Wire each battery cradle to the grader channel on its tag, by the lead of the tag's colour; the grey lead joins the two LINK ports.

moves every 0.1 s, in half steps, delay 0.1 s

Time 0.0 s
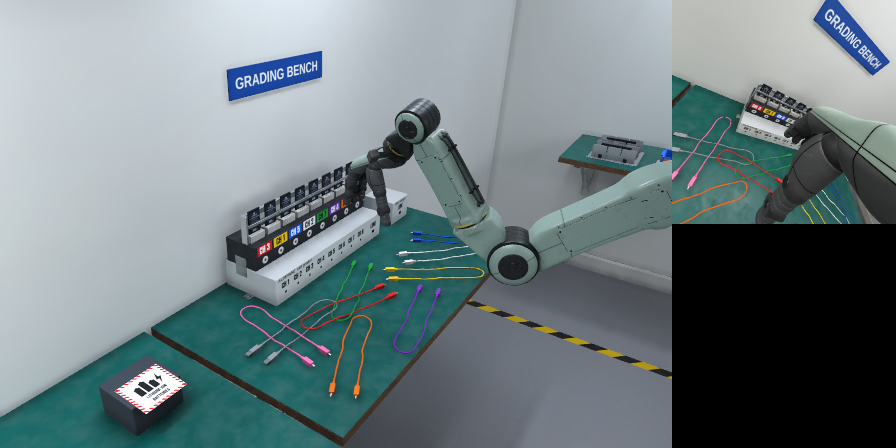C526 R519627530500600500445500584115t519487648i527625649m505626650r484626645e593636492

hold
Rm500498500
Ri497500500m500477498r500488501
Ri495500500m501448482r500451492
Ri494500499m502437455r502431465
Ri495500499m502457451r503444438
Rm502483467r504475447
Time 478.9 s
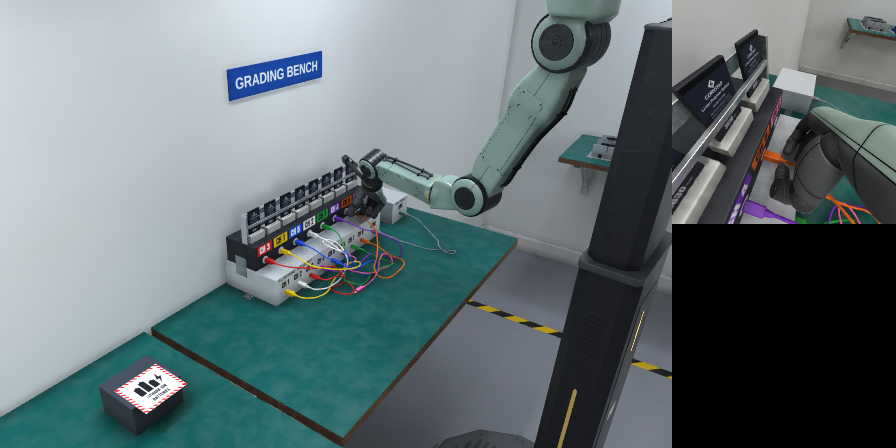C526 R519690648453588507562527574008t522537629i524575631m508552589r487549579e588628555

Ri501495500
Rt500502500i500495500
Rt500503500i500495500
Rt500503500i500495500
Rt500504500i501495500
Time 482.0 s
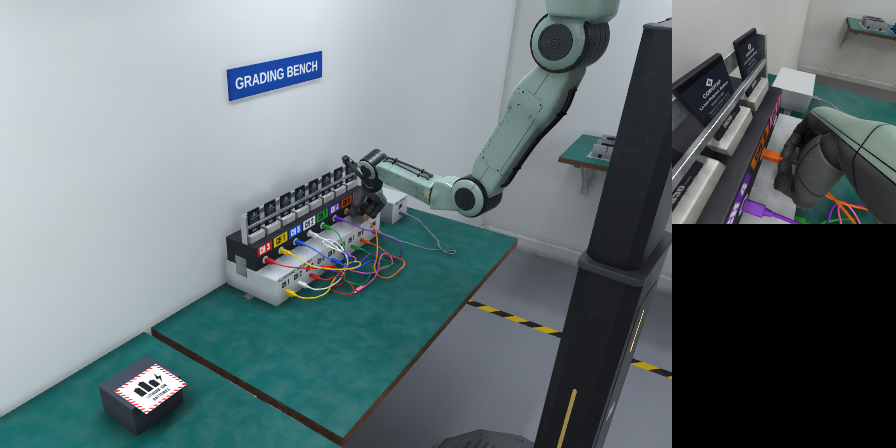C526 R519690648453588507562527574000t522546628i525566630m508553581r487549573e588629555

R500500500t500491501i498510501m499500507r500500505
Rt500496501i499504501
hold
R503498498t500498500i500501500
R513490490t500497500i500502500
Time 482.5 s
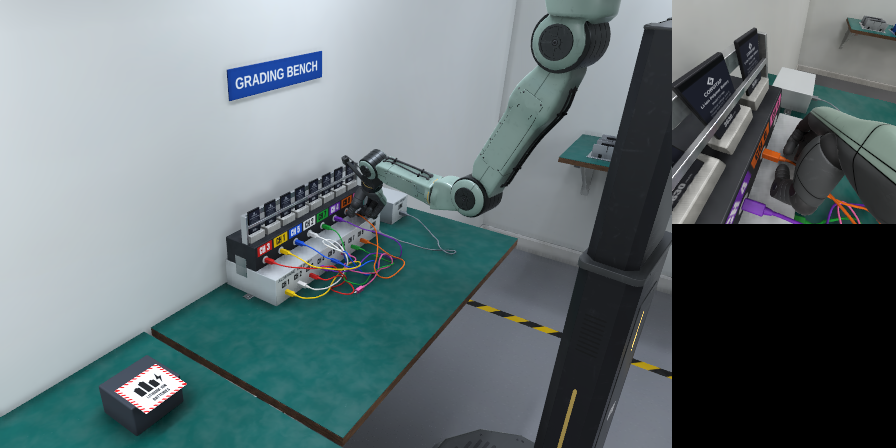C526 R519690648453588507562527574008t522537629i523576631m508552590r487549579e588628555

R528480481500498500500
R540472460502484496500t500499500
R545470439504466495500
R539478421505450494500
R530486413507440492500
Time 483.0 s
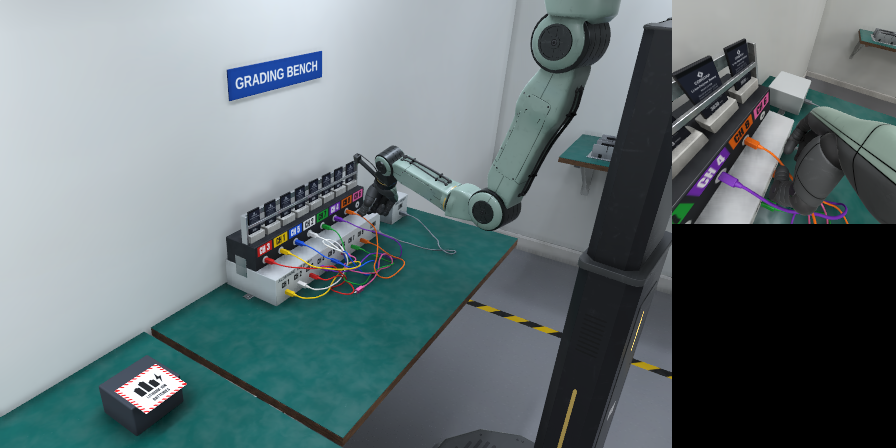C526 R528683637455589501548524584011t522535629i523578631m507552590r487549579e598633546

R518492414508436494500
R511498417508434494500
R504502422511434494500
R500504423510434497500
R493510423509434498500
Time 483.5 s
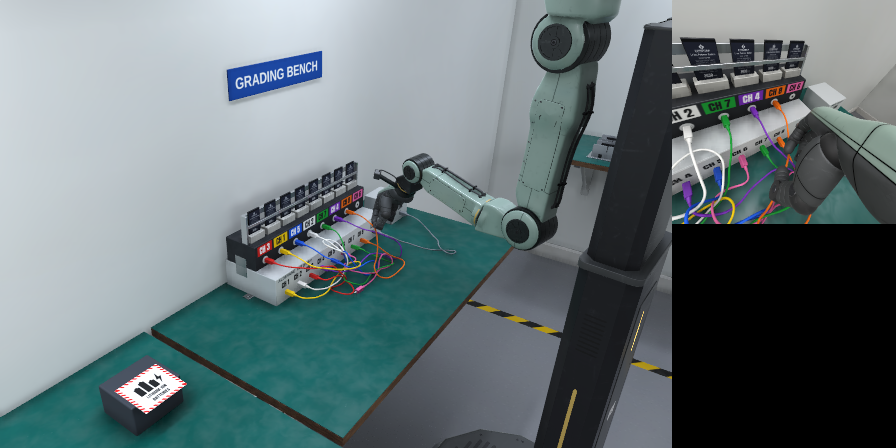C526 R533682613466593485491513599011t522535629i523578631m507552590r487549579e613636528

R487514425510436500500
R477520425511436502500
R471526427510436503500
R472538436508442504500
R475548446508450504500
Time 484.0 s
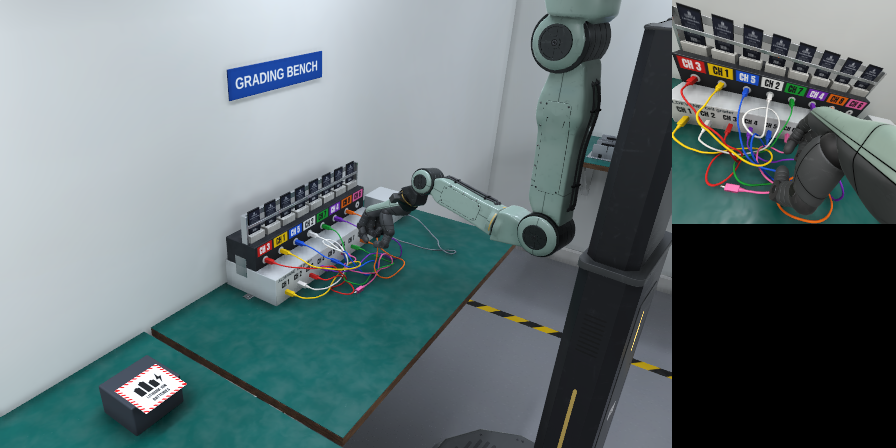C526 R528688592479595478436504577011t522535629i523578631m507552590r487549579e620636520

R481552462505460504500
R488552477502468503500
R492544489502478503500
R496536495502486503500
R500520500
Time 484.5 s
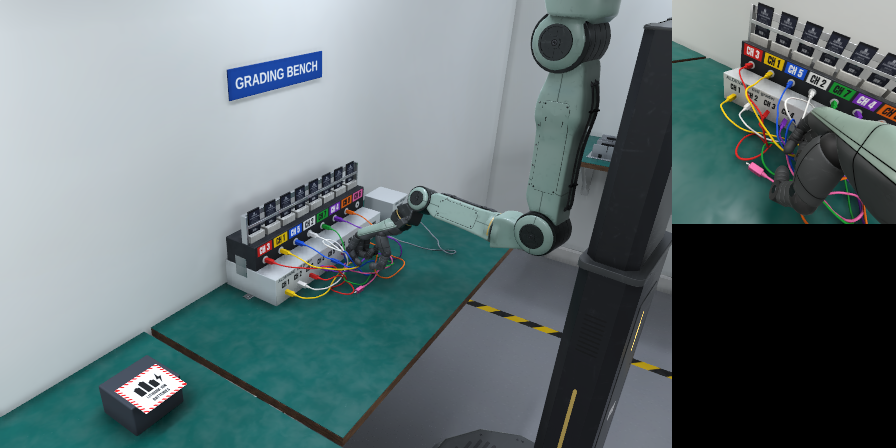C526 R524701584484596477415498553011t522535629i523578631m507552590r487549579e619636522

hold
hold
hold
R493512488496506501500
R486524475494512502500
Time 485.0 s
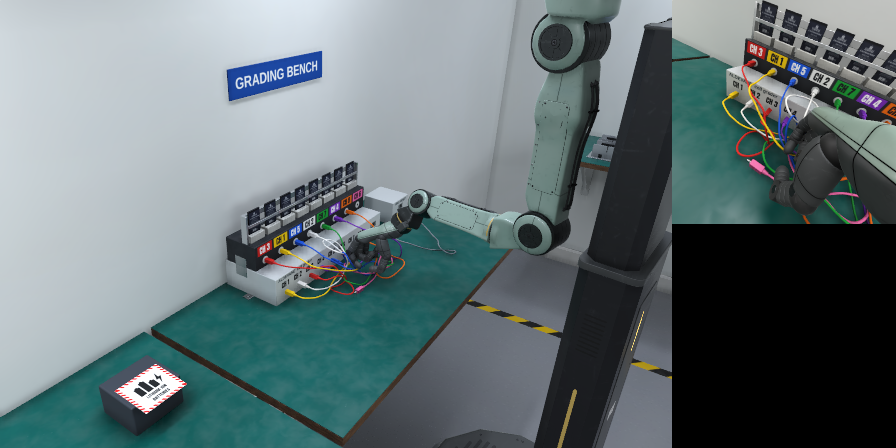C526 R524702584483596476415498553011t522535629i523578631m507552590r487549579e618636522

R486532468494518505500
R486536468492520506500i500499499
R489538476495516504500
R494536485497508502500
R497530492
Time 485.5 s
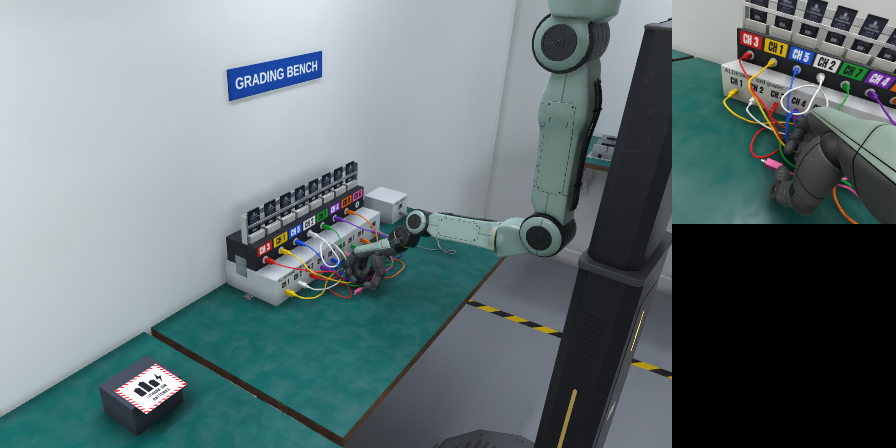C526 R520712577476593474424499565011t522535629i523578630m507552590r487549579e621636520

R499522498t500502500i500498500
Rt500505500i500496500
R502510496
Ri500501501
R503510498499500498500
